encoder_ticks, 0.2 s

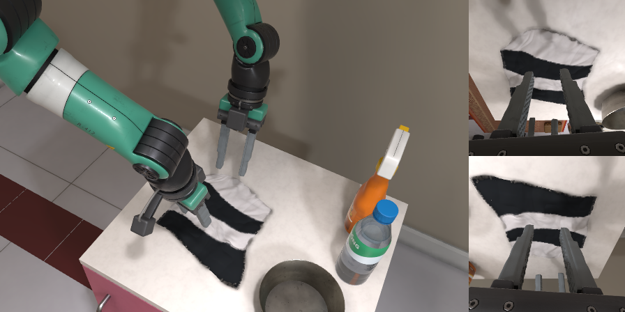R joints -21 -5 56 22 -45 -76, 165 -66 818, 4 30 -95, -99 14 0, 36. L joints -21 -6 56 22 -44 -76, 165 67 818, 4 -30 -95, 99 14 0, 36. Torso joints 532. Base. Camera 392 -428 1451, -27 61 -74, 88 48 7
1807,1987,2690,2303,1539,1182,36,1807,1985,2691,2301,1544,1186,36,532,0,0,2048

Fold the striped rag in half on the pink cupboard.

1807,1995,2668,2308,1552,1175,36,1807,1993,2669,2306,1557,1179,36,507,0,0,2048
